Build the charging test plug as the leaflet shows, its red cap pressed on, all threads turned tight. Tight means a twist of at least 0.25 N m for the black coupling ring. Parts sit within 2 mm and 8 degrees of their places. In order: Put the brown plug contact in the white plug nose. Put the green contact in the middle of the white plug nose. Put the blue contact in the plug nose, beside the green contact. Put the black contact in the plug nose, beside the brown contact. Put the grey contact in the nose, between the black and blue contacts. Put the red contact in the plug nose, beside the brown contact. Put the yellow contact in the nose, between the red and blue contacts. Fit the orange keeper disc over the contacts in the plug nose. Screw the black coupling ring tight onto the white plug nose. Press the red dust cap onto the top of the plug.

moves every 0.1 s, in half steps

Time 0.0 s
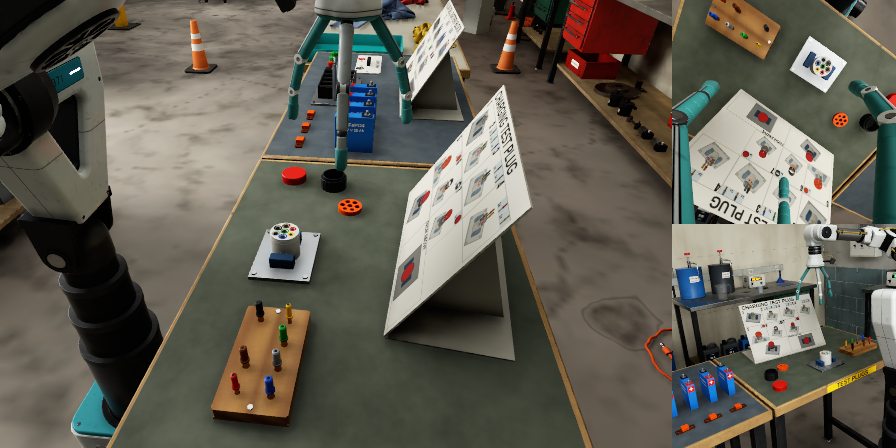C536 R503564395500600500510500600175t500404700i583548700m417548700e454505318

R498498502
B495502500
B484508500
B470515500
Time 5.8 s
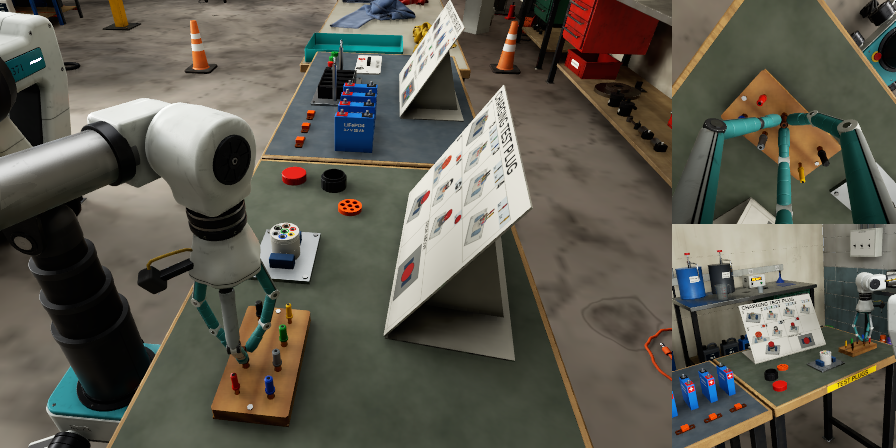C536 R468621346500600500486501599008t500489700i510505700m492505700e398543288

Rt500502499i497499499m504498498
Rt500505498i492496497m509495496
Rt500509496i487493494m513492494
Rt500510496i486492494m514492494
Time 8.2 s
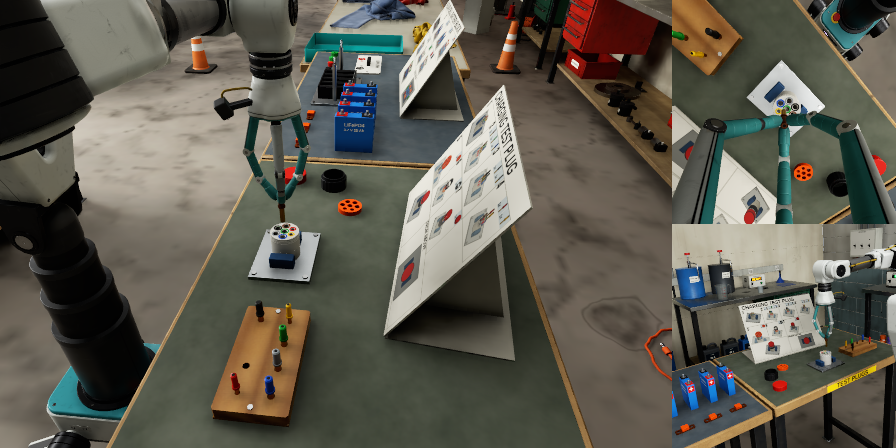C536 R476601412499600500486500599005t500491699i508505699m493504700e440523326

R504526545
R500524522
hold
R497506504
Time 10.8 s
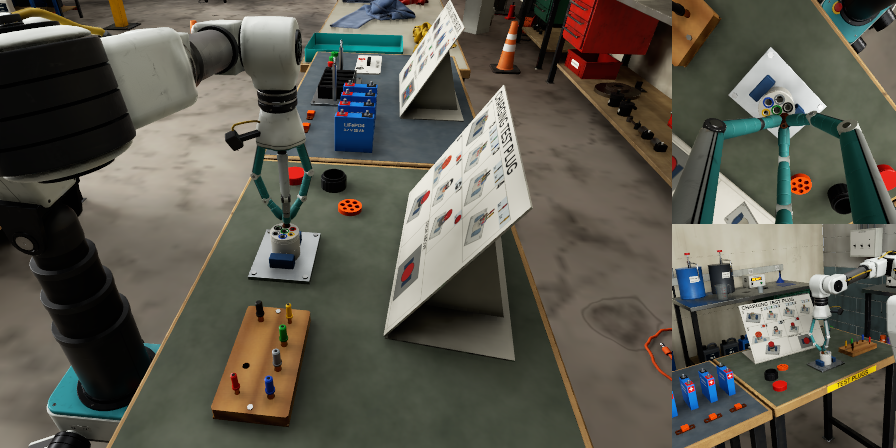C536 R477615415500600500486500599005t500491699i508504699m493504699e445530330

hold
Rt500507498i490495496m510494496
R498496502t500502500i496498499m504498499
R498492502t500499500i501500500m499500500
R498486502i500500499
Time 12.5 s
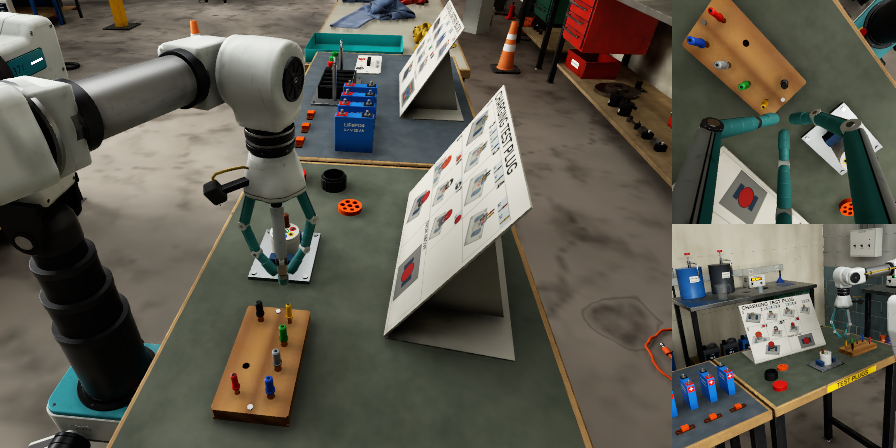C536 R479612372500600501486499599015t500486700i512507700m488507699e422533303

R504510389e434520449
R502510409
R501514439
R500520465
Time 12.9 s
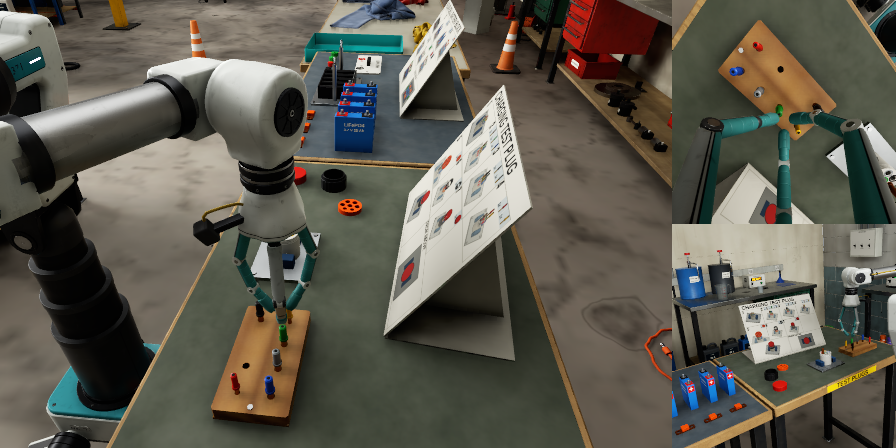C536 R480615357500600501486499599015t500486700i512507700m488507699e412536296

hold
hold
R498500502
hold
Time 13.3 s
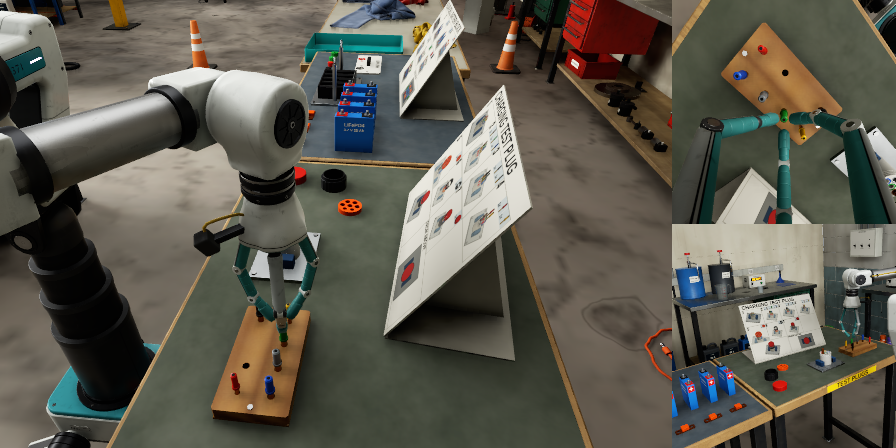C536 R480616356500600500485500599015t500486700i512507700m488507699e412537295

hold
hold
R500510502
R500522502
R498528502
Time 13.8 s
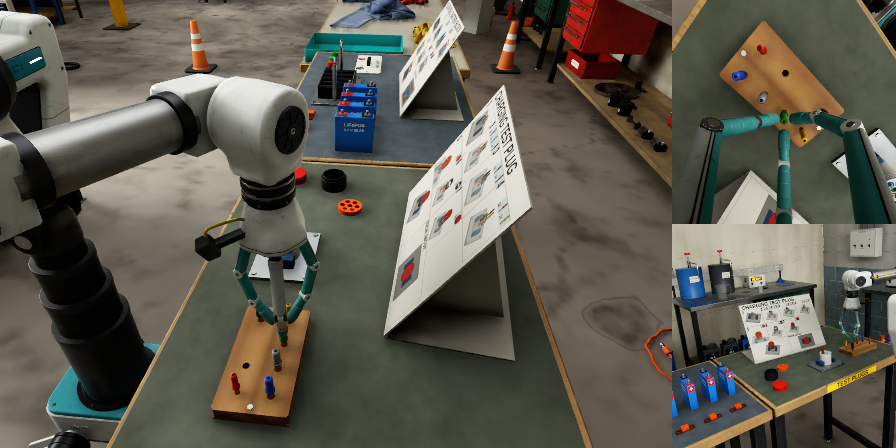C536 R480619356500600500486500599015t500486700i512507700m488507699e412538295

R498524502t500504500i497498500m502499500
R498516502t500506500i495497500m504498500
Rt500506500m504498500
Rt500506500i495497500m504498500
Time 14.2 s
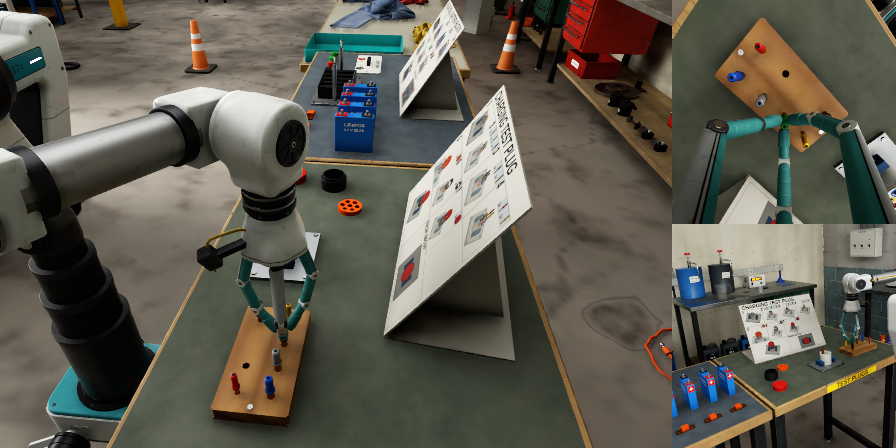C536 R480621356500600500486500599008t500491700i509505700m490506700e412539295

Rt500504498i495497498m504497498
R497500504t500507496i490494495m510494495
Rt500511495i485491493m515491493
Rm514492494
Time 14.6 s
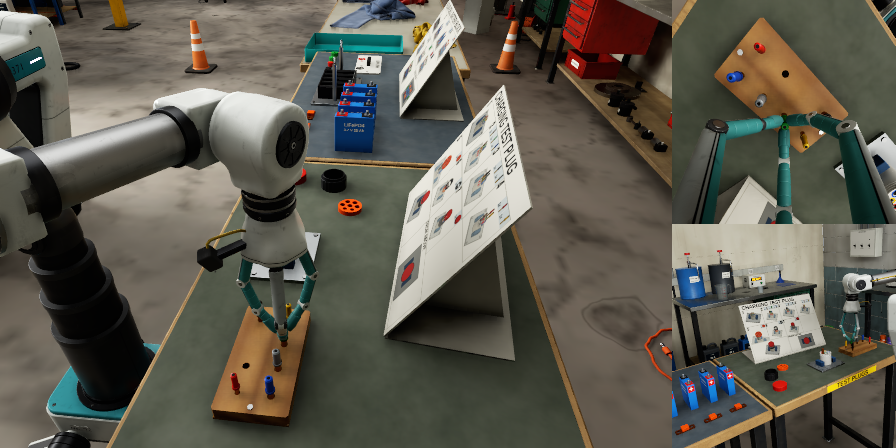C536 R480622356500600500486500599005t500492699i508505699m491505699e412540295

Ri486492494
R500490502
R500476502
R500454502498500498500
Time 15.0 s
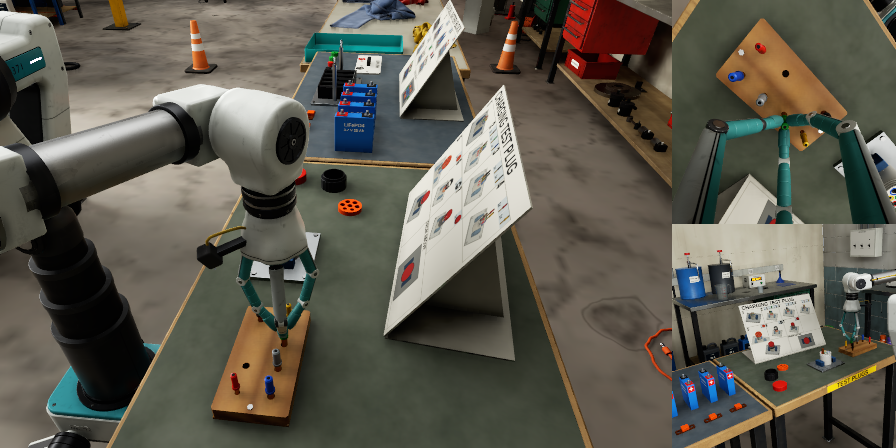C536 R480620356500600500486500599005t500492699i508505699m491505699e412539295

R497432504
R497410518e501462508
R495394540
R493400574
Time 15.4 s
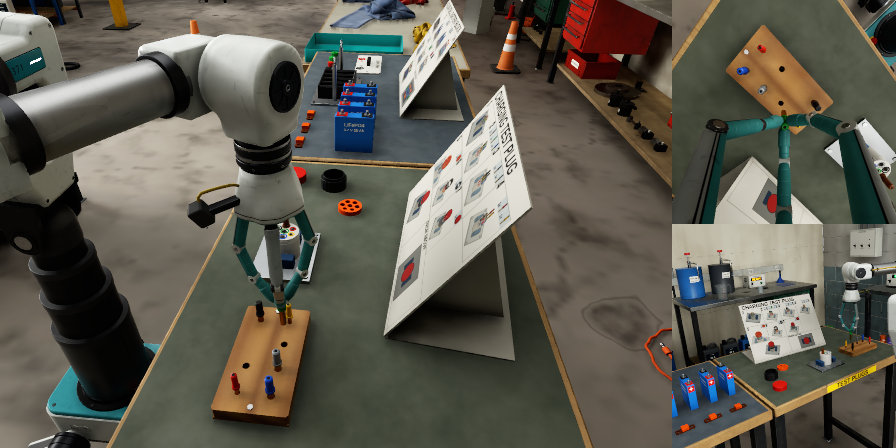C536 R480606359501600500486500599005t500492699i508505699m491505699e412534296

R491424606
R489452628500500502500e565458559
R489474640e571460568
R488484646
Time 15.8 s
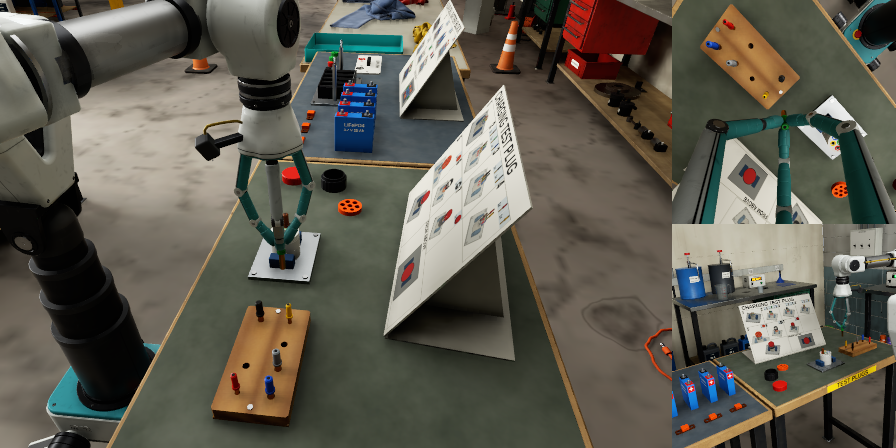C536 R479598379500600499486501599005t500492699i508505699m491505699e422526305

R487488648
R488492646
R488496644e567476589
R488512624
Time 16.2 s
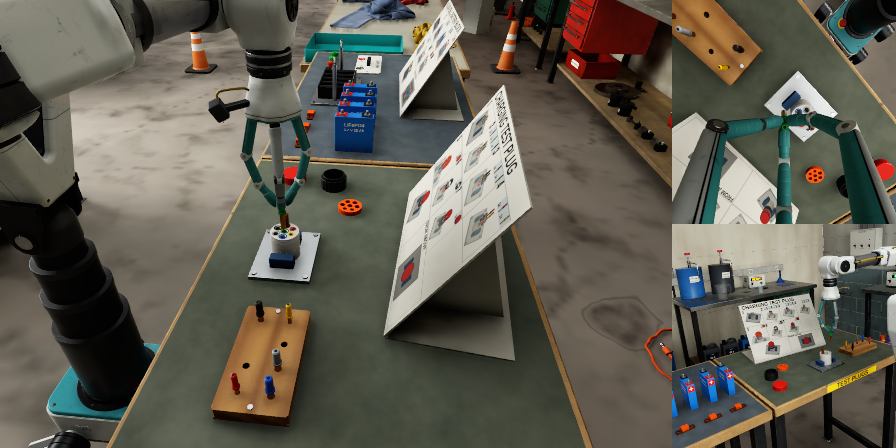C536 R477597402500600499486501599005t500492699i508505699m491505699e434521320

R490534590
R492550553
R496550524
R496536509
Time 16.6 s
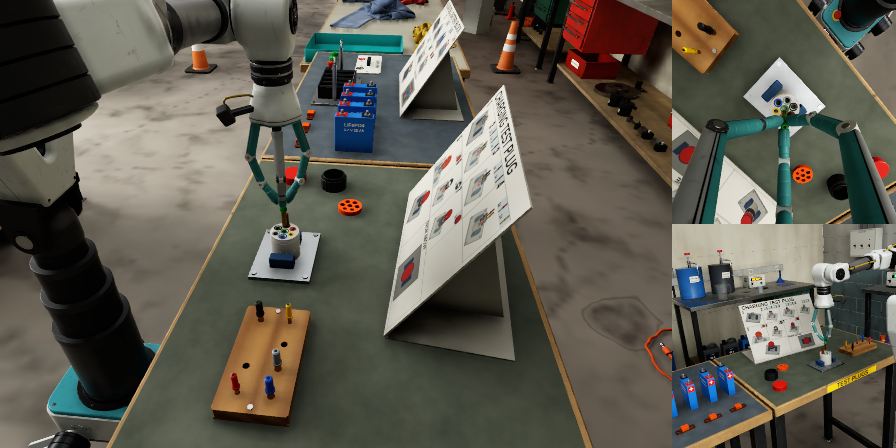C536 R476605411500600499486501599005t500492699i508505699m491505699e441523328

hold
R498506502
hold
Rt500509497i485492494
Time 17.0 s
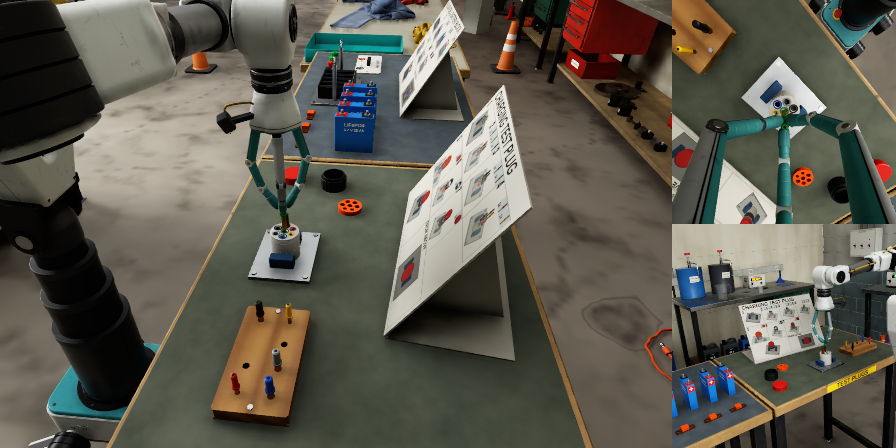C536 R476607411500600500486500599005t500492699i508505699m491505699e441524327

hold
hold
R497500504
R497504504
R497508504
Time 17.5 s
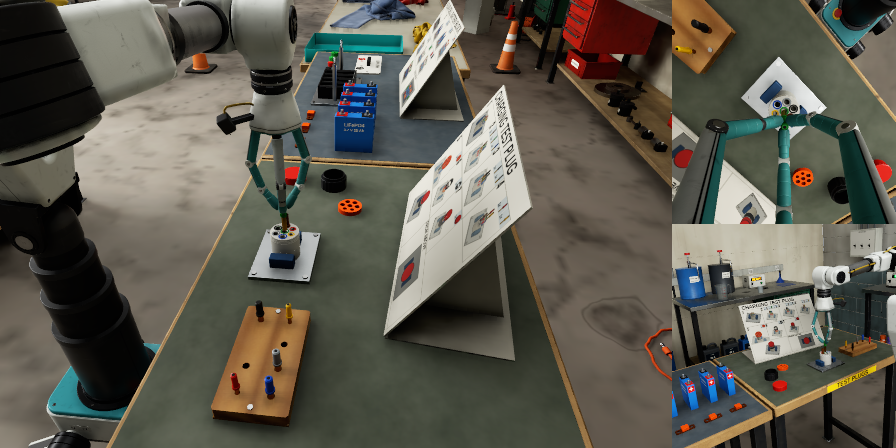C536 R476607411500600500486500599005t500492699i508505699m491505699e441524327

R497510504m514493494
R497512504
R498512502
R500514502
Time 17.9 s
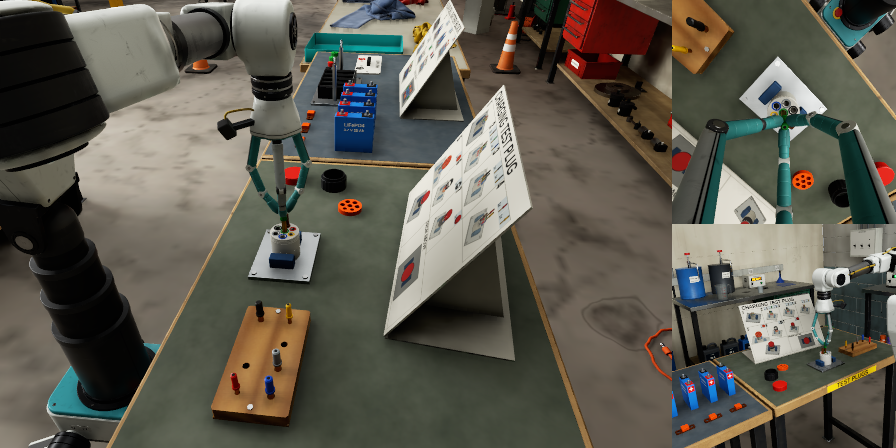C536 R476609412500600500486500599005t500492699i508505699m491505699e442526328

R500514502
R500514502
R498512502
R498512502
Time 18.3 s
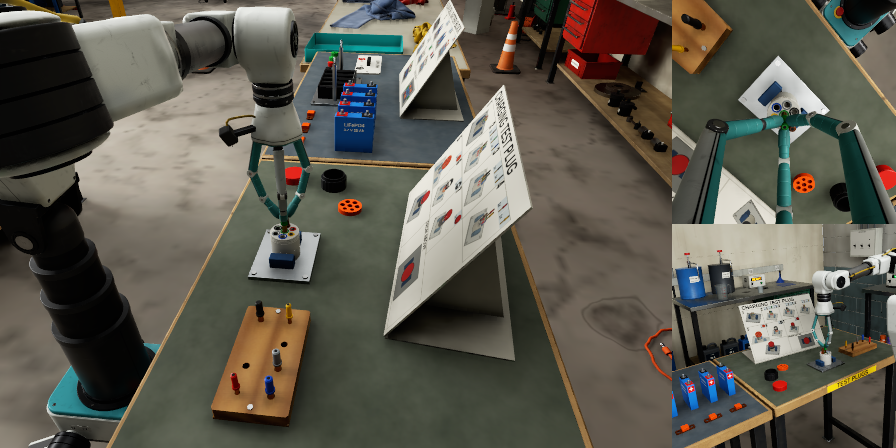C536 R476612411500600500486500599005t500492699i508505699m491505699e442527328

R498514502
R498514502
R500514500
R500512500e497504493
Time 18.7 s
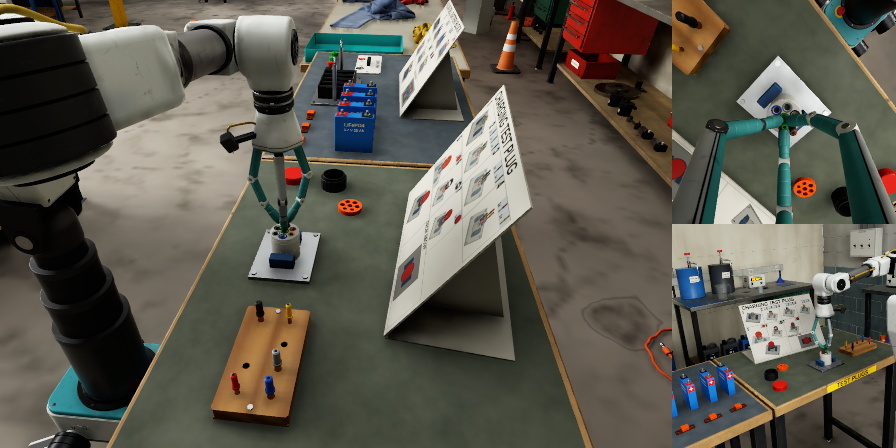C536 R476614411500600500486500599005t500492699i508505699m491505699e443528327

R500510502
hold
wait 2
R498500502t500505499i492496497m507497498
R498498502t500500501i500500501m500500501
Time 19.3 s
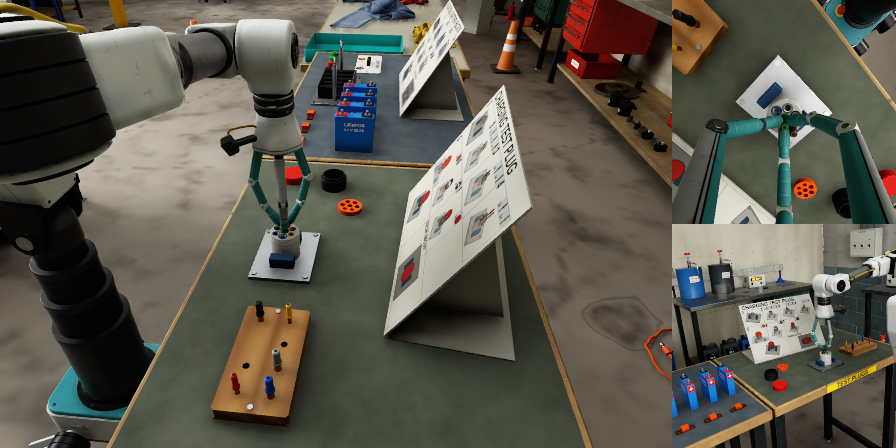C536 R476615411500600500486500599006t500492699i508505700m491505699e443528327

R498492502t500499500i501500500m499500500
R498486500t500501499i499500499m501500499
R499476496t500500499i500500499m500500499
R499466486t500499500
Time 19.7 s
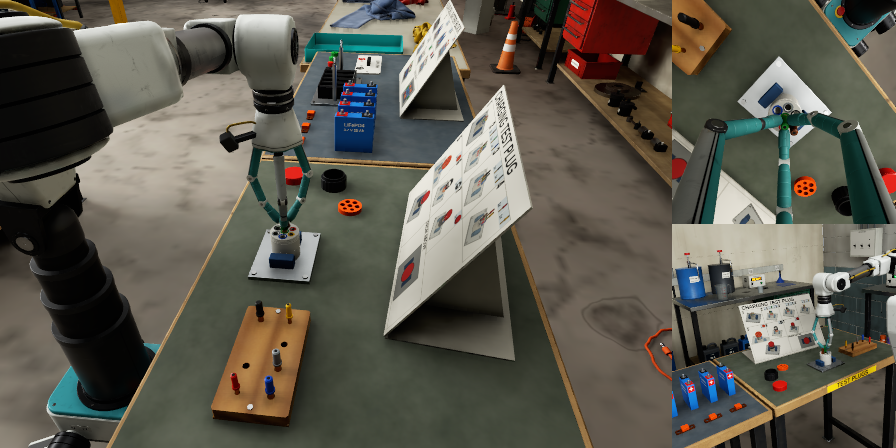C536 R476613411500600500486500599009t500491699i509506700m490506699e442528327

R499470459t500496500i503502500m497502500
R500480431
R500492398i503501500e440508418
R500498376t500499500i501500500m500499500e429516410
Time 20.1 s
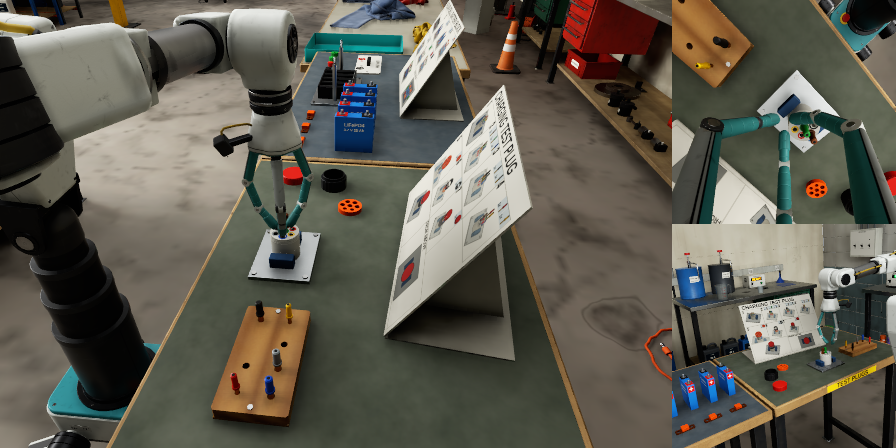C536 R477610399500600500486500599016t500487699i513507700m487508699e436527319

R500502364500500500500t500499500m501499500e418518406
R499506360
R501508360
R499506360
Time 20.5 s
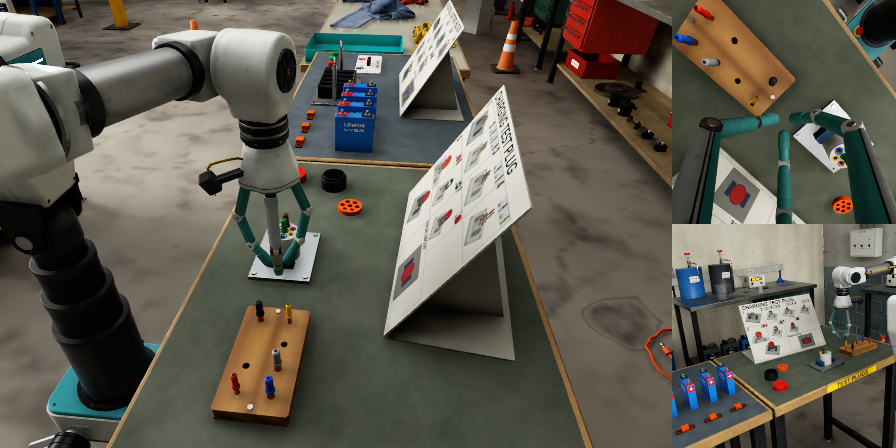C536 R477611375500600501486499599016t500486699i513507700m488507699e423531304

R499506360e415528434
R499506360e413526439
R501506360e414526446
R500504364e421530453
